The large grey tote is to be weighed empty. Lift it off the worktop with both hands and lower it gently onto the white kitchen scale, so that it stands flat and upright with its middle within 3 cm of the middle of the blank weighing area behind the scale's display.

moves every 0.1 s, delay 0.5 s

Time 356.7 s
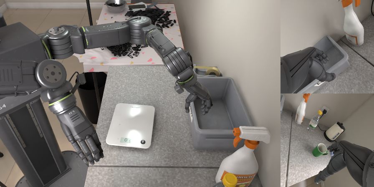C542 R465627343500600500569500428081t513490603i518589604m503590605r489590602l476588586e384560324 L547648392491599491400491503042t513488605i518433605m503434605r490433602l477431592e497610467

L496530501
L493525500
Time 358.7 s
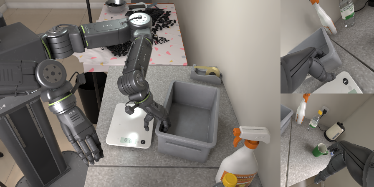C542 R465628343500600500569500428081t513490603i518589604m503590605r489590602l476588586e384560325 L510663383491599492401492514042t513488605i518433605m503433605r489432602l477431592e498606465

hold
R503500505501498499500t500505501i500495501m500494500r500495500l500496502 L502488499e500493500
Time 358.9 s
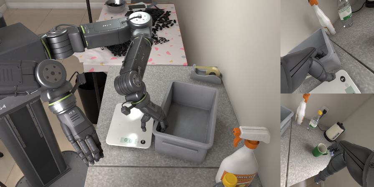C542 R465627343500600500569500428081t513490603i518589604m503590605r489590602l476588586e384560325 L509663383491599492401492514042t513488605i518433605m503433605r489432602l477431592e498606464

R509501511502496498500t500511501i500489501m500489500r500489500l500492504 L507476499e498483500
R520503521504493497500t500511501i500487501m500488500r500488500l500492504 L509462499e497475502
R529505530506490495500t500512500i500489500m500488500r500488500l500494503 L509455500500501500500e495471502
R537507537508488494500t500511500i500489500m500488500r500488500l501492502 L511457503e494473505
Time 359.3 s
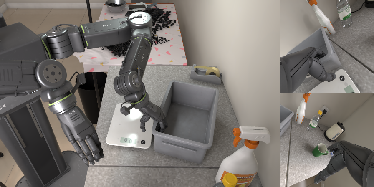C542 R465627343500600500569500428081t513490603i518589604m503590605r489590602l476588586e384560325 L509663382491599492401492514042t513488605i518433605m503433605r489432602l477431592e498606464

R540509541509487493500t500504500i500499500m500496500r500494500l501493502 L516466506500502500500e493479510
R542510542509487493500t500511500i500495500m500497500r500494500l500491501e533529508 L525479511499503500500
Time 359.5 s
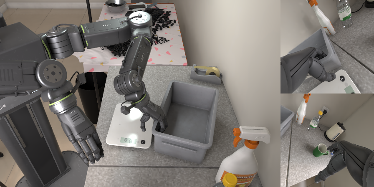C542 R466627344500600501570500429076t513495604i518583606m503584605r490584602l476584588e386560325 L510660382490599492401492514042t513488605i518433605m503433605r489433602l477431592e498603464

R542511543509486493500t500501500i500498500m500498500r500498500l500498500e535542503 L535489515498504501500
R542512542509486493500t500504500i500496500m500495500r500497500l500497500e536553500 L544497519497505501500
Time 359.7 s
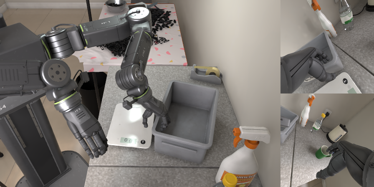C542 R471628349502600504574501433061t513502605i518575606m503576605r490577602l476579590e389562326 L511652382490599492401492514042t513488605i518433605m503433605r489433602l477431592e497599465

R541514542509486493500t500508499i500496500m500497500e535562501 L549500521497506501500
R540515539509487493500t502524495i500488498m500494499l500498500e533565506 L552500523497506500500
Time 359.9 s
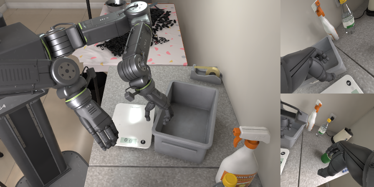C542 R478630356505599509579502439050t513508605i518570606m503570605r490570602l477574592e394566328 L514646383490599492402491515042t513488605i518433605m503433605r489433602l477431592e496595467

R538516537509487493500t500503500i500497500m500498500e529560513 L554499524497506500500
R535516535509487493500t500492501i500503500m500501500e523548518 L555499525496506500500
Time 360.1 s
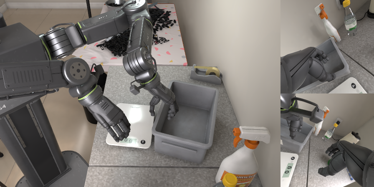C542 R486632364507599515584502445045t513512605i518569606m503570605r490568602l477570592e400571329 L519643385489599491402491518042t513488605i518433605m503433605r489433602l477431592e495594470

R532517532509487492500 L554500524496506500500
R528517529509487493500m500501500 L552502523496506500500
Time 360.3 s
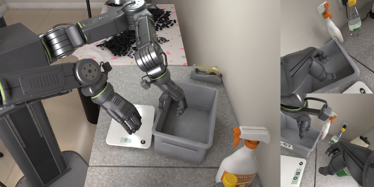C542 R493634372509597521588502453041t513513605i518567606m503567605r490567602l477569592e406581329 L528643389488599490403490522042t513488605i518433605m503433605r489433602l477431592e494597473

R524517524508488493500 L549504522497505499500
R519516518508489494500 L543505519498504499500
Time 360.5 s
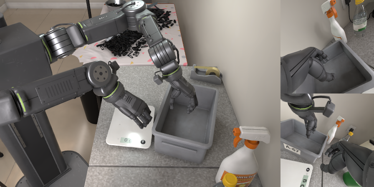C542 R500637378510596527592501460023t514526603i518560605m503564605r490567602l477568592e412592331 L538643393487598489404490525042t513488605i518433605m503433605r489433602l477431592e493598475

R514513513506491494500 L536506516498504499500
R508510509505493496500 L525506511
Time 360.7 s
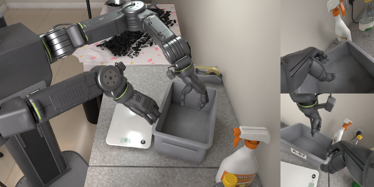C542 R506640384511594533595500468038t513515605i518565605m503566605r490567602l477568592e415599335 L547643397486598487405490529042t513488605i518433605m503433605r489433602l477431592e493600476

R504506506503495497500 L516504508499502499500
L508502504
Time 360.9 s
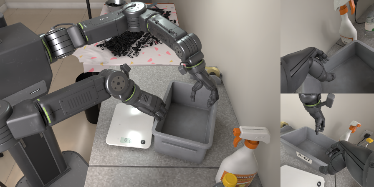C542 R511643389512592538597498475040t513513605i518566605m503566605r490567602l477568592e418604338 L556644401485598485406490533042t513488605i518433605m503433605r489433602l477431592e494600475

R499501501
R498500500
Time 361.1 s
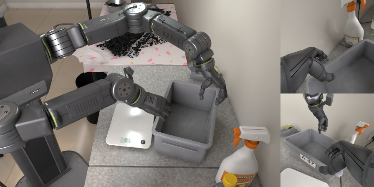C542 R514645392512590543598496481041t513513605i518566605m503566605r490567602l477568592e419608341 L564645404484598485407491535042t513488605i518433605m503433605r489433602l477431592e495600473

hold
hold
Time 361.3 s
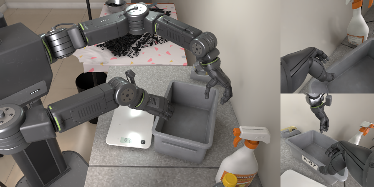C542 R516647393512589545599495484041t513513605i518566605m503566605r490567602l477568592e420610342 L567647406484597484407491537042t513488605i518433605m503433605r489433602l477431592e495601471

hold
hold
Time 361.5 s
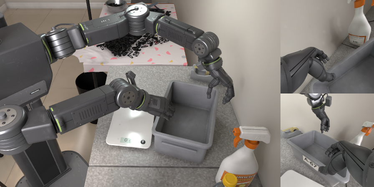C542 R516647394512588545599494485041t513513605i518566605m503566605r490567602l477568592e420610342 L568647406485597484408492537042t513488605i518433605m503433605r489433602l477431592e496601471

R497499500
R496498500
hold
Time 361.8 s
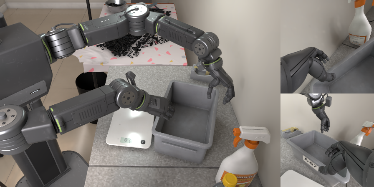C542 R516647394512588545599494485041t513513605i518566605m503566605r490567602l477568592e420611342 L569647406485598484408492537042t513488605i518433605m503433605r489433602l477431592e496601471

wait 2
R498509500t500503500i500498500m500498500r500498500l500498500 L498508500t500498500i500502500m500502500r500502500l500502500
R498519500t500506500i500495500m500495500r500495500l500496500 L498518500t500495500i500505500m500505500r500505500l500505500
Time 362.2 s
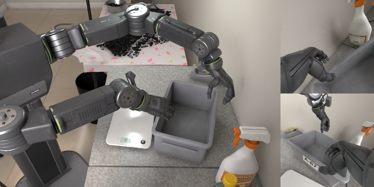C542 R516647394512588545599494485041t513513605i518566605m503566605r490567602l477568592e420610342 L569647406485598484408492537042t513488605i518433605m503433605r489433602l477431592e496601471

R498527500i500495500m500495500r500495500l500496500 L498527500r500505500l500505500
R499528500t500505500i500495500m500495500r500495500l500496500 L499528500t500495500i500505500m500504500r500505500l500505500
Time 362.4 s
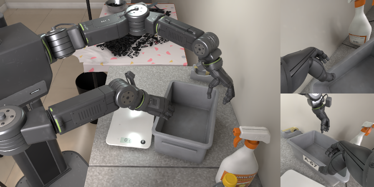C542 R515647394512588545599494485041t513513605i518566605m503566605r490567602l477568592e419610341 L569647406485598484408492537042t513488605i518433605m503433605r489433602l477431592e496601471

R498523500t500504500i500495500m500495500r500495500l500496500 L498523500t500496500i500505500m500504500r500505500l500505500
R498516501t500504500i500495500m500495500r500495500l500496500 L498516500t500496500i500505500m500504500r500505500l500505500
R498509500t500505500i500495500m500495500r500495500l500495500 L498508500t500496500i500505500m500504500r500505500l500505500
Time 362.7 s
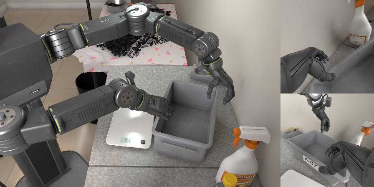C542 R515648394512588545599494485038t513514605i518565605m503565605r490566602l477567592e419612341 L568648406485598484408492537040t513487605i518434605m503434605r489434602l477432592e496602471

R498504500t500505500i500495500m500495500r500494500l500495500 L498503500t500495500i500505500m500504500r500505500l500505500
Rt499505500i500495500m500495500r500494500l500495500 Lt500495500i500505500m500504500r500505500l500505500
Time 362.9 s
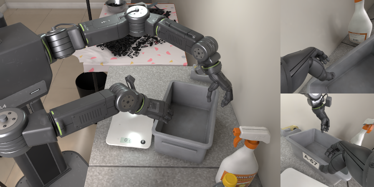C542 R515653394512588546599494485031t513518605i518562605m503561605r490562602l477564592e419614342 L569653406485598484408492537034t513484605i518437605m503438605r490438602l477436592e496603471

R498500500t499505500i500495500m500495500r500494500l500495500 L498500500t500495500i500505500m500504500r500505500l500505500
Rt500505500i500495500m500495500r500494500l500495500 Lt500495500i500505500m500504500r500505500l500505500
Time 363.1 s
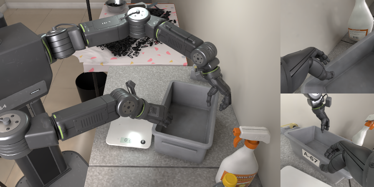C542 R516658394512588546599494485026t513520605i518559605m503558605r490559602l477562592e419616342 L569658406485598484408492537029t513481605i518441605m503440605r490441602l477439592e496604470

R498500500t500505500i500494500m500495500r500494500l500495500 Lt500495500i500505500m500504500r500505500l500505500
Rt500505500i500499500m500495500r500494500l500494500 Lt500495500i500505500m500504500r500506500l500505500
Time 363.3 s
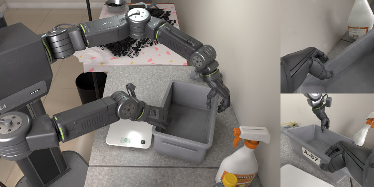C542 R516659394512588546599494485020t513523605i518556605m503555605r490556602l477559592e419617342 L569659406485598484408492537024t513479605i518444605m503443605r490444602l477442592e496605470

Rt500506500m500495500r500495500l500494500 Lt500495500i500505500m500505500r500506500l500505500
Rt501508497i500493498m500498499r500496500l500493500 Lt500500499i500506500m500505500r500505500l500505500
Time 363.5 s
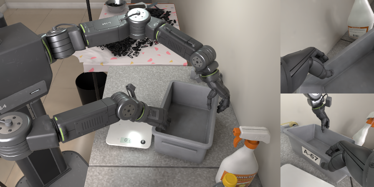C542 R516660394512588545599494485014t513526605i518552605m503552605r490552602l477556592e419617342 L569659406485598484408492537018t513476605i518447605m503445605r490447602l477445592e496605470

Rt503523489i499484494m500494496r501496498 Li500505500m500505500
Rt505535479i498477490m501490494r501493497 Li500502499m500505500
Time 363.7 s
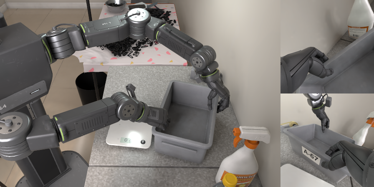C542 R516660394512588545599494485008t513529605i518550606m503549605r490548603l477552592e420617342 L569660406485598484408492537012t513473605i518450605m503447605r489450602l477448592e496605470

Rt505536477i498477489m501489494r501493496 L498499500t500496500i500505499m500499500r500503500l500503500
Ri498477488 Lt502481494i499512496m500502498r500504500l500504500
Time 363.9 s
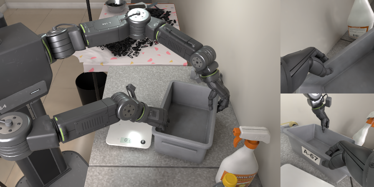C542 R516660394512588545599494485006t513530605i518550606m503547606r489545603l476549592e420617342 L569660406485598484408492537008t513471605i518453606m503450605r489454603l477452592e496605470

R497498501t505532480 L497498500t504467485i498519491m500506496
R497495501 L497494500t506460476i497525487m501509495
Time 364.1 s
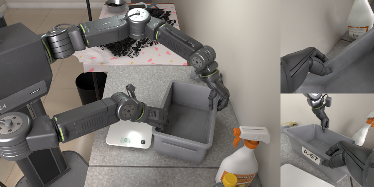C542 R516660394512588545599494485004t513531605i518549606m503547606r489544603l476545592e419617342 L569660406485598484407492537006t513472605i518454607m503453605r489457603l476455592e496605470

R497489501 L498489499l502503499
R497481501 L498480499r502507496
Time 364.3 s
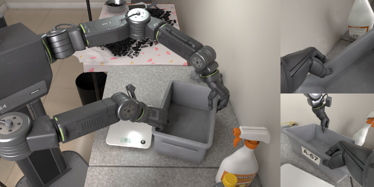C542 R516660393513588545599493485000t513535603i518548606m504546605r489544603l476543592e419617342 L569660406485598484407492537006t513474605i518454607m503456605r489457602l476456592e496605470

R497474500 L497473499
R497472500 L497470500
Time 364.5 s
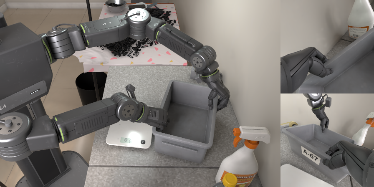C542 R516660393514588545599493485000t513535603i518548606m504546605r489544602l476543592e419617342 L569660406485598484407492537003t513471605i518455606m503456604r489460603l476458592e496605470

R497475501 L497473500m499504498r501505497
R497483502 L498481499
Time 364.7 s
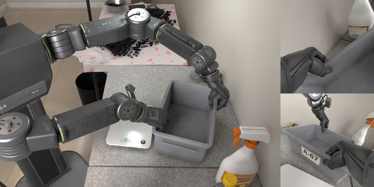C542 R516659394514588545599492485000t513535603i518548606m504546605r489543602l476543592e419616342 L569660406484597484408491537000t513470604i518457606m504460602r489460603l476458592e496605470

Rt504531481
hold
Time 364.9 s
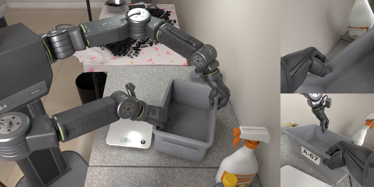C542 R516656394514588545599492485000t513535603i518548606m504546605r489543602l476543592e419614341 L569657406484597484408491537000t513470604i518457605m505460602r490461602l476459592e496604471

R497498501 L498496499
hold
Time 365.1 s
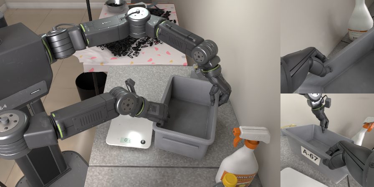C542 R516652393514588545599492485000t513535603i518548606m504546605r489543602l476543592e419612341 L568652406484597484408491537000t513470604i518457605m505460602r490461602l476459592e496603471

R496498501 L497496500499500499500r500504498l502503499
R491498503501501501500 L492496500
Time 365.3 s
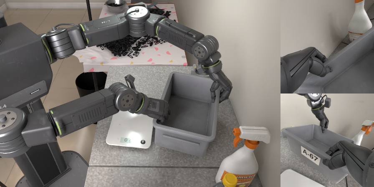C542 R516649393514588545599492485000t513535603i518548606m504546605r489543602l476543592e419611341 L568649406484597484408491537000t513470604i518457605m503460602r490461602l476459592e496602471

R484497505501502501500 L486496500499502499500
R472496510500504502500 L475494500500504499500
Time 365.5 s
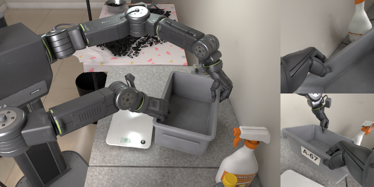C542 R516649393514588545599492485000t513535603i518548606m504546605r489543602l476543592e419611341 L569649406484597484408491537000t513470604i518457605m503460602r490461602l476459592e496602471

R462495513500505502500 L465493500500506499500i498522489r502505498
R452495518500507502500e490496481 L456493501500507499500
R446495520501508502500e490505482 L450493501499509499500e493505518
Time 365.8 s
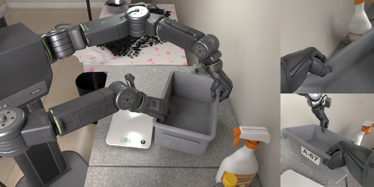C542 R515649394514588545598492484000t513535603i518548606m504546605r489543602l476543592e419611340 L568649406484597484408491538000t513470604i518457605m503460602r489461602l476459592e496602471

R443496522501509502500t504530482r502492496e492506486 L446495501499509499500
R442497522501509502500e494503490 L445496501499510499500
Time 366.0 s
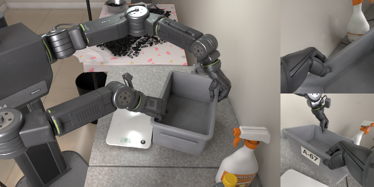C542 R512648395516588545598492482000t513535603i518548606m504546605r489543602l476543592e418609337 L565649406483597484409491540000t513470604i518457605m503460602r489461602l476459592e495603474

R443499522500509502500e498497497 L445498502499510500500
R444500522500509503500e500491500 L445498501500510500500
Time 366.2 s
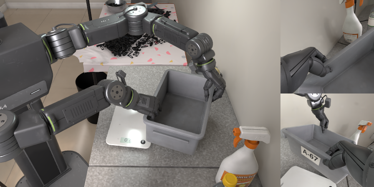C542 R505648397518588544597492478000t513535603i518548606m504546605r489543602l476543592e416607334 L558648406483597485410491544000t513470604i517456606m503460602r490462602l476459592e492604478

R446502521500509503500e503489505 L447500501500509500500
R449503520501508503500e505484510 L449502501500509500500
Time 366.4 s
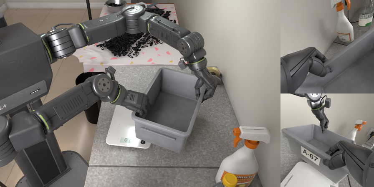C542 R495647401520588544596492472000t513535603i518548606m504546605r489543602l476543592e414609330 L549647406482597486413491549000t513470604i517456606m503461602r490462602l476459592e490605483

R454507518501507502500e506484512 L454506501499508500500
R461510516501506502500e507490513 L461509501499507500500
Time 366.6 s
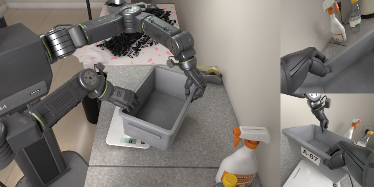C542 R486647404523588542594491466000t513535603i518548606m504546605r490543602l476543592e413609329 L540647407482597487416491554000t513470604i517456606m503461602r490462602l476459592e487608488

R471512511500504502500e506496511 L471509500
R480511508500503502500e505500508 L480508500499503500500
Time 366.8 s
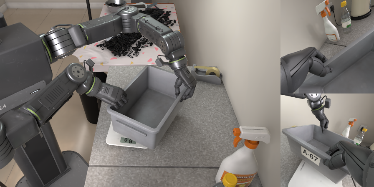C542 R477647408526588541592492461000t513535603i518548606m504546605r490543602l476543592e413607329 L531647407481598489420491559000t513470604i517456606m503461602r490462602l476459592e484610492

R489510504 L489507500
R494508502 L494506500
